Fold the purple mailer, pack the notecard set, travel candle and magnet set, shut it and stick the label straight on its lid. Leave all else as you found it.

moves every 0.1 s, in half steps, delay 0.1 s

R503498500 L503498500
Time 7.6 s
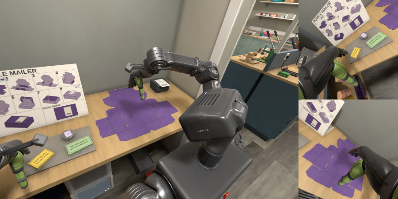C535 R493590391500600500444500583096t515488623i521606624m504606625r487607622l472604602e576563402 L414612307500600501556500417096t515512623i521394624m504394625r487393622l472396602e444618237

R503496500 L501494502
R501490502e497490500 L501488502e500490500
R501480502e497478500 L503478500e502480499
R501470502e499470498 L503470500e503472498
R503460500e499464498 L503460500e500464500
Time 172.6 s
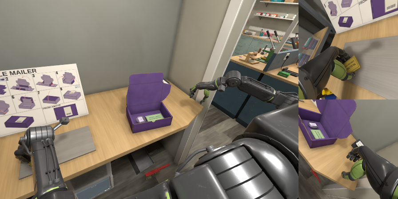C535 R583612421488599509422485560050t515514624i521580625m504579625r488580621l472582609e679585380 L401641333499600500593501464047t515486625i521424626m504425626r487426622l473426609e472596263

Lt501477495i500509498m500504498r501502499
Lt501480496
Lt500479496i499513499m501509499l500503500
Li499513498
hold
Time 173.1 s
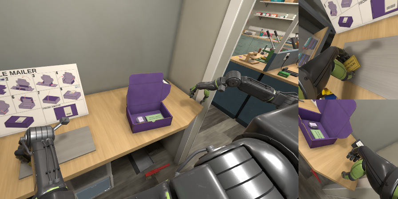C535 R583613421488599509422485560050t515514624i521580625m504579625r488580621l472582609e679585380 L401641333499600500593501464045t516483624i521423625m504423625r488425622l473425610e472596263

L504490500m500508498
L513458505500504500500
L527426514500510500500
L555434533500520500500
L581462548500530500500
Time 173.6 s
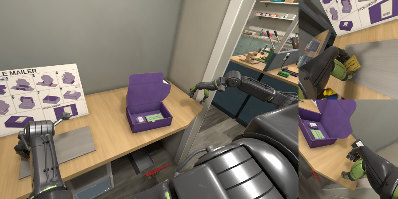C535 R582613421488599509422485560050t515514624i521580625m504579625r488580621l472582609e679585380 L403634335499600500592501460045t516484624i521424625m504424626r488426621l473428609e470593262

L593480555500534500500
L593484555500534500500
L593484555500534500500
L595482556501536498500
L594480558501536498500
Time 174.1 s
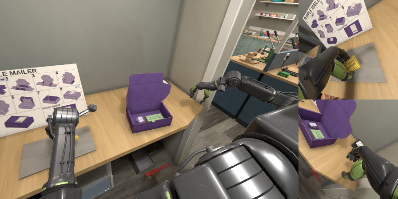C535 R583613421488599509422485560050t515514624i521580625m504579625r488580621l472582609e679585380 L427627349498600500576501435045t516483624i521424625m504424626r488426621l473428609e471594262

L591482554498534499500
L591482554500534500500t499478495i500512498r500502500
L591482554500534500500
L593484555501532498500
L592484552501530498500
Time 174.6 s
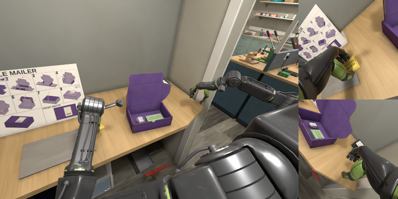C535 R583613421488599509422485560050t515514624i521580625m504579625r488580621l472582609e679585380 L452623364499600500550501414045t515483624i521424625m504424626r488425622l473428609e472598271

L596486550500522500500
L596490545500512500500
L600494543
L602496540501502498500
L602496540
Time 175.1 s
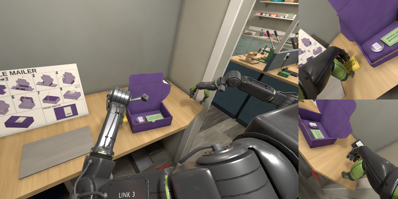C535 R583613421488599509422485560050t515514624i521580625m504579625r488580621l472582609e679585380 L478621378499600500535500406045t514483624i521424625m504424626r488425622l473428609e476603285

L599496540
L596498545
L594500553
L587500561
L581502567
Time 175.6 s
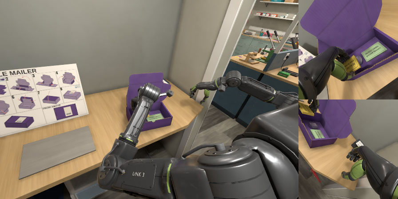C535 R583613421488599509422485560050t515514624i521580625m504579625r488580621l472582609e679585380 L505621390500600500535500406045t514483624i521424625m504424626r488425622l473428609e488608304

L579512568
L570526562
L542558539
L516584516e518522490
L499578502
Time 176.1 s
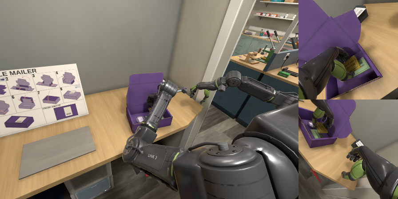C535 R583613421488599509422485560050t515514624i521580625m504579625r488580621l472582609e679585380 L524628407499600499535500406045t514483624i521424625m504424626r488425622l473428609e502609320

L495552497
L498526496
hold
hold
Lt501478496r499502500
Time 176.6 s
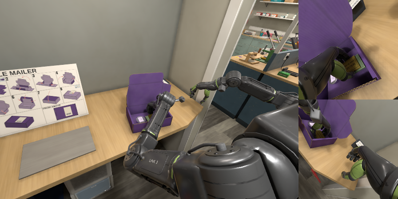C535 R583612421488599509422485560050t515514624i521580625m504579625r488580621l472582609e679585380 L524641408499600500535500406045t514484624i521424625m504424625r488425622l473428609e503613316

Lt501483497i500508499m501506498
Lt500494500i500503500m500502500r500501500
Lt500501500i500499500m500499500r501499500l500499500
Lt500503500i500497500m500497500r501497500l500496500
Lt500504500i500495500m500495500r500494500l500494500
Lt500510500i500488500m500488500r500487500l500484500
Lt500508500i500491500m500490500r500490500
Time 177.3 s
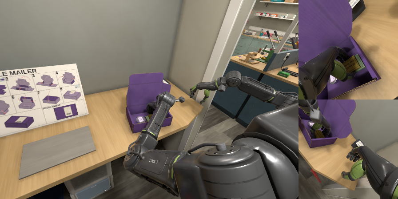C535 R583613421488599509422485560050t515514624i521580625m504579625r488580621l472582609e679585380 L524641408500600500535500406053t515488624i521420625m504420625r488421622l473422610e503613316

Lt500505500i500495500m500494500l500491499
hold
hold
hold
Lt501499500
L499490497
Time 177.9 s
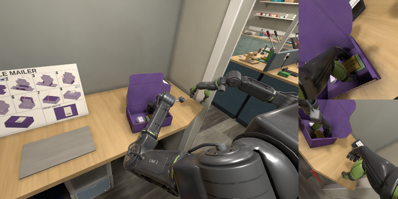C535 R583613421488599509422485560050t515514624i521580625m504579625r488580621l472582609e679585380 L524641408500600500535500406068t514495624i521412626m504412626r488412622l473410609e503613316

L499456497
L498420496
L490410482497508498500
L479420462494516499500
L465446445490522497500
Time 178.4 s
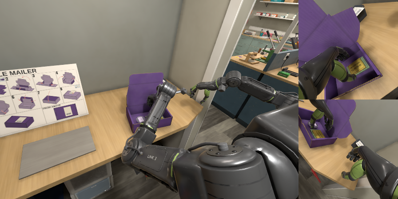C535 R583613421488599509422485560050t515514624i521580625m504579625r488580621l472582609e679585380 L522625405500600499531499405067t515494624i521412626m504412626r488412622l473410609e501609319

L456470432490528494500
L452484425488532493500
L453488423488532493500
L454488424488532493500
L455486427487532495500
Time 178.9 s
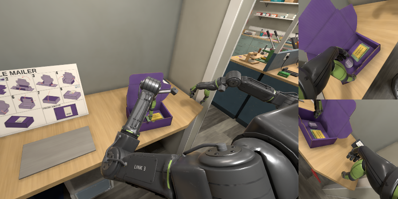C535 R583613421488599509422485560050t515514624i521580625m504579625r488580621l472582609e680585380 L511619387503599489504489401067t515494624i521412626m504412626r488412622l473410609e487606308

L453486426487532495500
L457488431490530494500
L475492455493518496500
L491496483497506498500
hold
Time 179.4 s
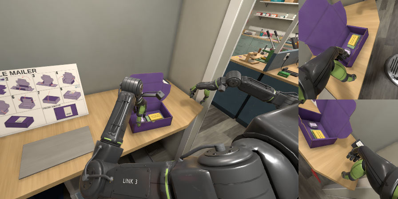C535 R583612421488599509422485560050t515514624i521580625m504579625r488580621l472582609e679585380 L501616371504598480480481404067t515494624i521412626m504412626r488412622l473410609e478602295

hold
hold
hold
L499498497
L498500496
hold
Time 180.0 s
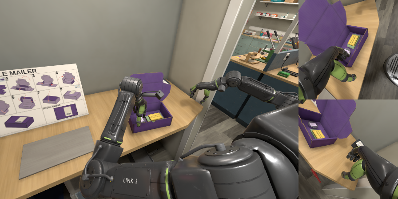C535 R583613421488599509422485560050t515514624i521580625m504579625r488580621l472582609e679585380 L501616371504598479481480404067t515494624i521412626m504412626r488412622l473410609e478602295

L501498498
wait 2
Lt504498501i500497500
Lt531481499i501485497m500490501r500495500
Lt552456487i503462486m500472500r499486499l497495498
Lt550434468i504458480m500450488r497463491l492481490
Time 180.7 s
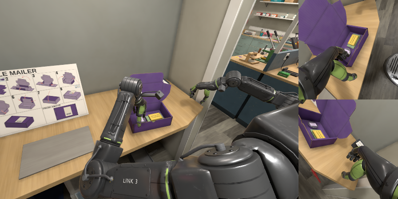C535 R583613421488599509422485560050t515514624i521580625m504579625r488580621l472582609e679585380 L501616371504598479481480404066t524490626i521407625m504410626r488411622l473410609e478602295

Lt518426455i504465478m501449478r496456484l490475484
Lt489442461i503480484m501466478r496466482l491474479
Lt481467478i502490490m501485487
Lt489489493i501495495m500495494r499492492
Lt494497499r499494494
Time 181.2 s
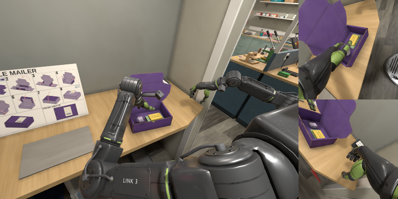C535 R583613421488599509422485560050t515514624i521580625m504579625r488580621l472582609e679585380 L501616371504598479481480404031t562400576i526358599m504349604r483362604l461379588e478602295

Rt505503501i500504500m500501501 Lt497498500r500495495
Rt529516499i501516499m500510502r500505501
Rt549539487i503541490m500532502r499520500l497508498
Rt548559469i505550480m500560486r497542493l493522493 Lt500500499
Rt521567456i504540478m501559476r495553480l490532484
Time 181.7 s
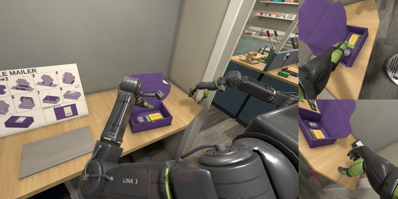C535 R583613421488599509422485560051t544529623i522598624m504592628r487587622l472584608e679585380 L501616371504598479481480404030t556396575i527356596m504347602r483355598l461377585e478602295

Rt492555461r496542477l491531479 Lt499500500
Rt485531478i501509492 Lt500500501
Rt489512492i501507493m500505495r499509492
Rt494504499i501505495r500503497l499502497
R486482492499506502500 L502518504
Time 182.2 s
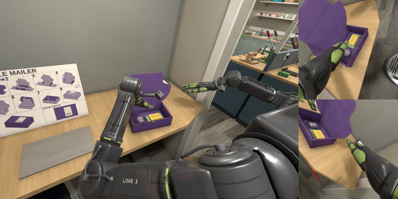C535 R583613421488599509422485560029t559602575i526641600m504652604r482644598l460622586e679585380 L501616371504598479481480404030t556396575i527356596m504347602r483355597l461377585e478602295

R457452482496514502500 L505554515
R436430474496520502500t497501500 L505582519t500500499
R431424471496522502500t496502499 L500592519
R433424472497522505500 L499582513
R435424473497522505500t501500500 L499560506
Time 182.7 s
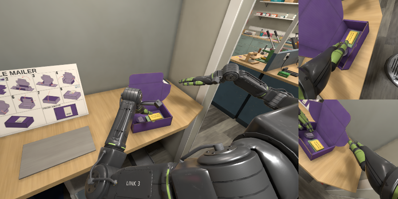C535 R571600417487599507431486571029t555604575i527643597m504653602r483645597l460623585e666584387 L501632375504598479481480404030t556396574i527356596m504347602r483355597l461377585e481607293

R433426472495522504500 L500544500
R430430473495522504500t502499500 L501536498
R422444479498518503500t501500500 L502530497
R411470489499510502500e404466506 Lm499504505
R401494499 Lm499505507
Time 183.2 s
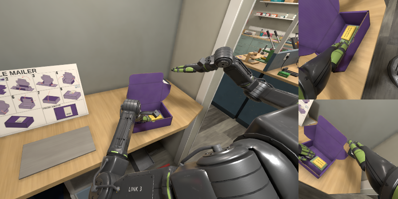C535 R552582410484598507447486583029t556604574i527643597m504653602r483645597l460623585e639577394 L501642376504598483481484403032t556396574i527356596m505342596r483354596l461377585e484610290

R399504505t498501500 Lt502501501m499506508r499502502
R424506503t496501500 Lm499507509r499502503
R465502500 Lt499500500m498508510
Rt501500500 Lt499499500m498507508r498503504
Lt499499500m498507509r498503503
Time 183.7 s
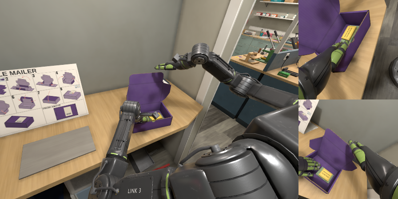C535 R530582410485599506448487584028t553605574i527643597m504653602r483645597l460623585e620572393 L501643377504599485480486403033t557397574i527356596m505342596r483354596l461377585e484611289

L503514495t499499500m498508510r498503503
hold
R498502499 Lt501501500m499511512r499503504
R491512492500502500500 Lt501501500m499512513
R484522484 Lt499500500m499512513
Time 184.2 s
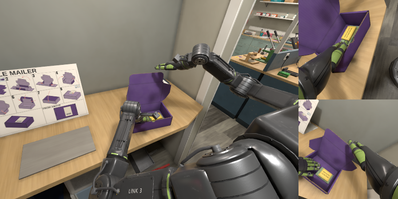C535 R530582410484598506448486584029t556604574i527643597m504653602r483645597l460623585e620573393 L501643377504599485480486403032t556396574i527356596m504343597r482354596l461377585e484611289

R488522474 Lt499499500m499512513
R497516470 L501514491m499512513r500503503
R507512465502500501500 Lm499513514
R514510462
R516514461501500503500 Lm499514515
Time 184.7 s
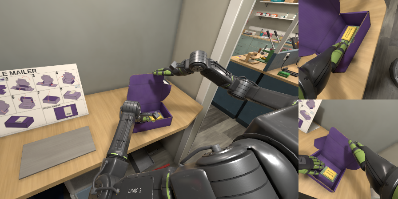C535 R528587403484598507449485585029t556604574i527644596m504653602r482645597l460623585e618576391 L501643377504599486480487403031t556396574i527356596m504344598r482355598l461377585e484611289

R514518464503500502500 Lm499515515r500502502
R513530470509498505500i500499501r500498502
R509540477512498507500e523528497 Lm499515515
R506546485510500506500i500498502r500497504e521526496 Lm499516516
R502552492509500508500i500497504r500497504
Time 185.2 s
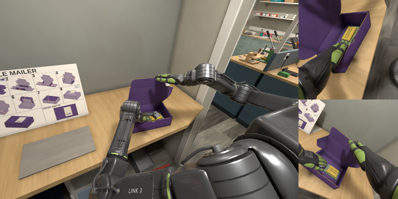C535 R531591395477596516450474583031t556604574i527646594m504655600r482648594l460623585e622582390 L501642377504599486480487403031t556396574i527356596m504344599r482356598l461377585e484611289

R502560497506500506500m500496504 Lm499517517r500501501
R501564498502500501500m500495506
R501570503499500497500m500495506r500491511
R499576506494500494500m500492510r499490513 Lm500517517
R496566511495500497500i499494507m500493509r499489513
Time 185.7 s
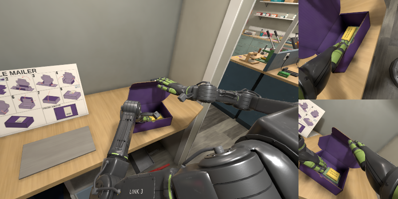C535 R531601393468590530453458577033t556604574i528647593m505657597r483650590l460623585e627590388 L501642377504599485481486403031t556396574i527356596m503344599r482356598l461377585e484611290

R496552511497500501500i499496505m500495506r500492509
R495544513499500502500i500499501e510514494 Lm500517516
R492540521501500503500i500502498e509510496 Lr500499500
R491536527502500501500i500502497e508508495
R491534532502500501500m500499501r501498503e505508496 Lm499518516
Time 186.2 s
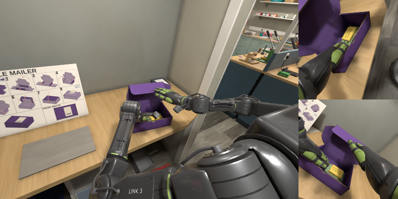C535 R529614397466588532454455577027t556604574i527642599m504651604r482642600l460623585e630596386 L501642377504599486481487403030t556396574i527356596m505345600r482356598l461377585e484611289

R490530533i500501499e502506497 Lm499519517r500500499
R490526533500500500500i500501499r501497503e501504498 Lm499520517r500503503
R494514522m500498502r500498502 Lr500504503
R498508508 Lr500498497
R501504503r500499501 Lm499520516r500497495
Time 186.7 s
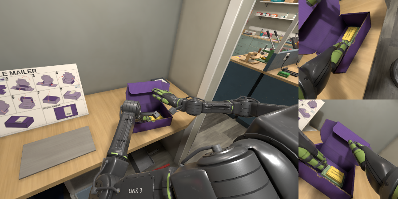C535 R526620404465587535455452575029t556604574i527643597m505653602r483641602l460623585e630597385 L501642378504599486481487403029t555396574i527356596m505347602r483358601l461377585e484611290

Rr500499501 Lm499520516r500497494
Rr500499500 Lm499520517r500497495
Rr499499500
Rr499500499 Lr500499500
Rm499499502r499502497
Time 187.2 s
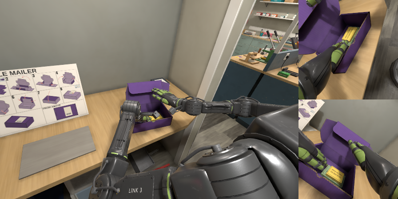C535 R526620405465587535455452575029t556604574i527644597m505653602r483641601l460623585e630597385 L501642378504599486481487403029t555396574i527356596m505347601r482355596l461377585e484611289

Rr499503496 Lr500501502
hold
Rm499496504r500501499 Lm499521518
Rm499495505 Lm498521519
Rm499496504
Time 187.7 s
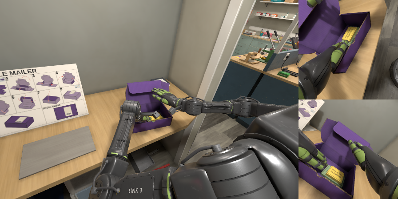C535 R526620405465587535455452575030t556604574i527644597m505654601r482644597l460623585e630597385 L501642378504599486481487403029t555396574i527356596m505347601r482355598l461377585e484611289

Rm498498502r500501500
Rm498498502 Lm499520518
hold
R502498497
R509482480495500497500
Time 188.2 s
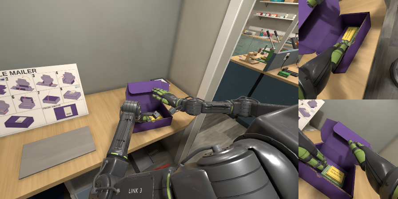C535 R526620405465587535455452575030t556604574i527644597m505654601r482646597l460623585e630597385 L501642378504599486480487403030t555396574i527356596m504346602r482355598l461377585e484611289

R515464463493500496500m498497503
R517454456491500495500
R517450459491500495500e489480510
R519440467490500494500m499498502e489470514
R525432478489500496500e494468515
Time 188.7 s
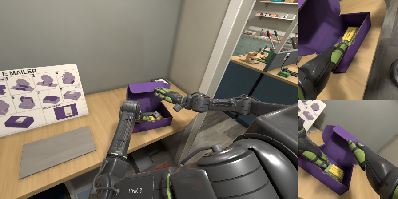C535 R530612396468590530453457577028t556604574i527644597m504652603r482645597l460623585e629595386 L501642378504599486480487403030t555396574i527356596m504346602r482355598l461377585e484611289

R537440492483502506500m501501499e522482513
R550460506478502517500m501502498
R553476513477502523500m501503498 Lm498520517
R551486516475504527500
R548490517474504529500
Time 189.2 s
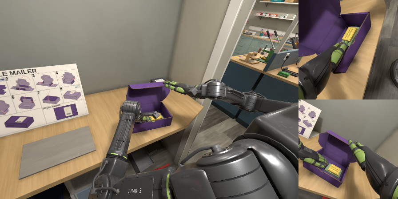C535 R540599394460590515458466584029t556604574i527644597m504653602r482645597l460623585e639592388 L501642378504599486480488403029t555396574i527356596m504347602r482355598l461377585e484611289

R546492516475502527500
R544492517478502526500
R542494516476504528500
R536502517474504529500e572508473
R529510517475504527500
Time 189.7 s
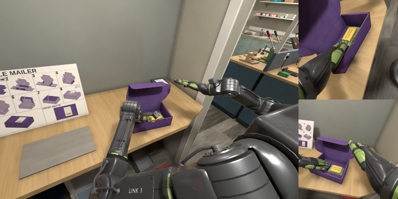C535 R552596398437578497468477592029t556604574i527644597m504654602r482645597l460623585e660597383 L501642378504599486480488403029t555396574i527356596m504347602r482355598l461377585e484611289

R519518518476504528500
R510524518476504528500 Lm500519516
R505530519476504528500
R502532520475504527500
R502534520475504527500
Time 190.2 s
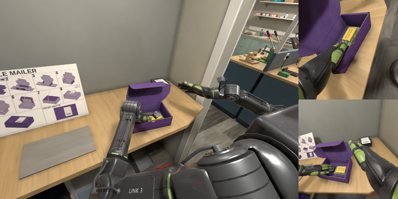C535 R556601403419556484475491596029t556604574i527644597m504654602r482645597l460623585e673602374 L501642378504599486481487403029t555396574i527356596m504347602r482355598l461377585e484611289

R502532520476504528500
R497534524476504528500 Lm499518516
R490532533476504528500
R468522553484502519500
R451510566492502509500e449486542
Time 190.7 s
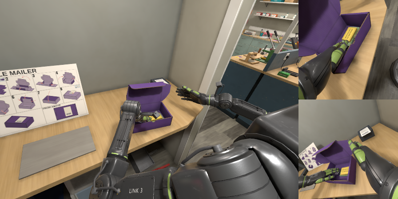C535 R555609410407529477478508597029t556604574i527644597m504654602r482645597l460623585e675608367 L501642378504599486481487403029t555396574i527356596m504347602r482355598l461377585e484611289

R463500548e462484533
Re485496510
Lm499518517
R502498497
R500498500500500500500
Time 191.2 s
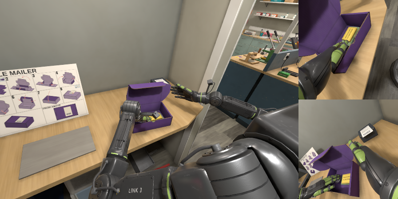C535 R549611419406524477479510597029t556604574i527644597m504654602r482645597l460623585e668606373 L501642378504599486480487403029t555396574i527356596m504346602r482355598l461377585e484611289

hold
R489498491
R476498474
R473500459 Lm500519516
R485500451500498500500
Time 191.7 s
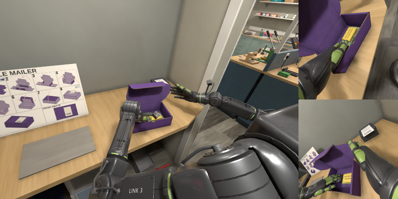C535 R546611417406524477479510597029t556604574i527644597m504654602r482645597l460623585e665608372 L501642378504599486481487403029t555396574i527356596m504346602r482355598l461377585e484611289

R496500449500494500500
R504500446500486500500
R506498443500476500500m500497503 Lm499518515
R503494444500470500500i501497504
R490492450500474500500i502496505m501497502 Lm500517515
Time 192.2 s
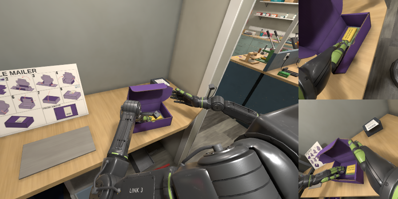C535 R546611404408524469471510595031t556604574i526647593m503654601r482645597l460623585e668610369 L501642378504599486481487403029t555396574i527356596m504348603r482355598l461377585e484611289

R470490464500484500500m501501498 Lm500518516
R455488473500490500500m502501498
R447488483i502497503m502500500 Lm500518516
R445492498i502497503
R446494510i501497503 Lm500518516
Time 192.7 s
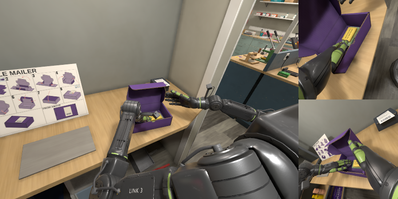C535 R539609396412524458459511591030t556604574i527644597m503654600r482645597l460623585e664607374 L501642378504599486481487403029t555396574i527356596m504347602r482355598l461377585e484611289

R450498522i499500500m503499502e452490523
R454504531i499502498m503499502e458480528
R468504527m502498502e471482522
R486502515e487490511
Re498496503
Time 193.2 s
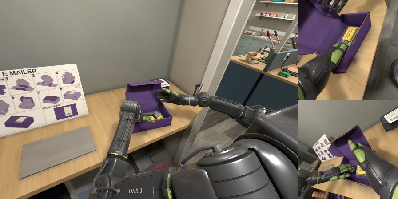C535 R527609401413524457459511590029t556604574i527643597m506653602r482645597l460623585e652606379 L501642378504599486481487403029t555396574i527356596m505347602r482355598l461377585e484611289

Rm500501499
hold
Rm499502498
hold
Rm498503497 Lm499518517
hold
R509498489m498502498 Lm499518517
R524498475m498503497 Lm499517516
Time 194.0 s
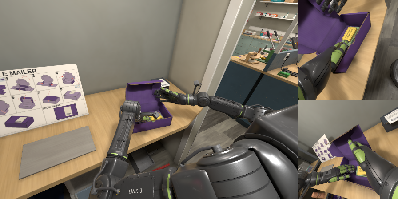C535 R526609401413524457459510590028t556604574i527643597m505652604r482645597l460623585e651605379 L501642377504599486481487403029t555396574i527356596m505346602r482355598l461377585e484611289

R538498464 L504496486
R542500460m499503497 L506456478m499516515
R542500460 L504430477487498495500m500516515
R545502459m500502497 L501428479493492484500m500505503
R535504468505494496500 L499444483498488476500m500489489
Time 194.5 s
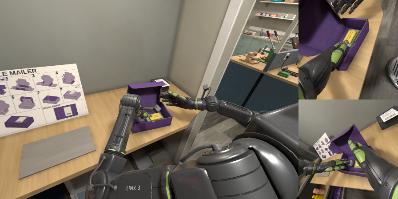C535 R537610392413524458459511591030t556604574i527643597m503656599r482645597l460623585e661610373 L502632374508598482481483403022t555396574i527356596m504362617r482355598l461377585e482608290

R518506481512488484500m501500500 L495460488501484470500m501485485
R505506491517484475500e501448545 L493474491502484469500m501487487
R503508495521482473500m501500500 L492480490503484467500
R503508495521482473500m501500500 L492482490503484467500
R504508493520482470500m500501498 L494484490502484469500
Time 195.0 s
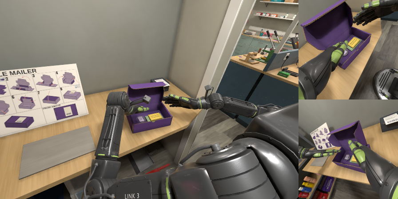C535 R541613388424545453450507586029t556604574i527643597m504654602r482645597l460623585e665602377 L501623372537592487492489401029t555396574i527356596m505347602r482355598l461377585e481608286

R504506493519484472500 L495484488504484470500
R502506492521484473500 L494484490504484470500
R502508492521482473500m500502498 L494486490504484470500
R502508492521482473500 L496486491502484469500
R502508492521484473500m500502497 L496486491502486469500
